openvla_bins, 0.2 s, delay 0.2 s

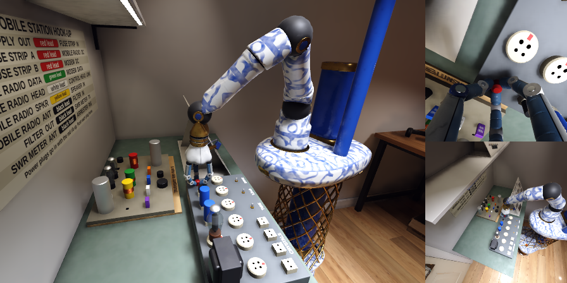R -54 140 751, -6 90 43, 23 43 -87, 12, tips 0 -13 147, 13 7 147, -12 6 146. Base. Camera 497, 3 -92 -40

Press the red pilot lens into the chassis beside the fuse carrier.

128 128 128 128 128 128 31 128 126 128 129 129 128 126 128 128 128 128 128
